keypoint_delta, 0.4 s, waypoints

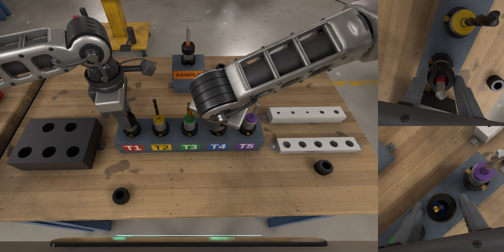R 84 395 283, 23 87 43, 89 0 -46, 53. L -163 389 279, 0 100 0, 15 0 -99, 41. Base. Head 0 57. Camera 518, 0 84 54, 100 0 0

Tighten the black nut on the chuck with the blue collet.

R501495500502500499494501503 L500501501490500539511500460 B500500500 E500500
